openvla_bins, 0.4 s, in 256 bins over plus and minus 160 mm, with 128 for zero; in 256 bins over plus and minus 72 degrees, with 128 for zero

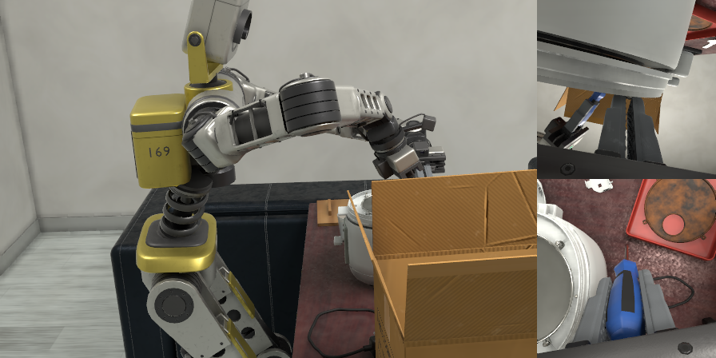R 298 34 1548, 48 79 39, 24 30 -92, 24. L 361 13 1767, -1 59 -81, 100 -5 -5, 4. Base. Camera 817, -7 -94 -33

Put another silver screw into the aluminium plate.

128 128 128 128 128 128 0 127 129 129 128 128 128 0 128 128 128
